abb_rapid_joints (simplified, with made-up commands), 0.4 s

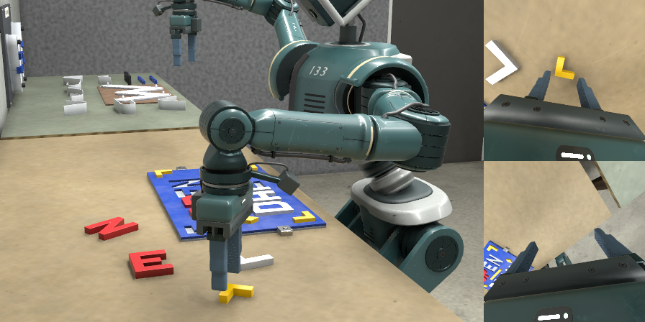R joints 21 121 -3 100 -57 103 -142, 301 -474 230, 0 0 -100, -51 -86 0, 110. L joints 88 74 -80 74 -93 98 -33, 451 544 37, 1 0 -100, 54 84 0, 52. Torso joints 248. Base. Camera 670 1396 422, -27 -93 -25, -96 27 0
T_ROB_R: MoveAbsJ [21.0,121.0,-2.8,100.3,-57.1,103.2,-142.0], v10, fine, tool0;
T_ROB_R: g_MoveTo 110.0;
T_ROB_L: MoveAbsJ [88.4,74.4,-80.0,74.2,-92.8,97.8,-32.8], v10, fine, tool0;
T_ROB_L: g_MoveTo 51.9;
Set_torso [248.5];
Set_base [0.0,0.0,0.0];

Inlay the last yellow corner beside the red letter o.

T_ROB_L: MoveAbsJ [86.8,74.8,-80.4,74.6,-92.7,95.7,-32.8], v40, fine, tool0;
Set_base [-0.1,-0.2,0.0];
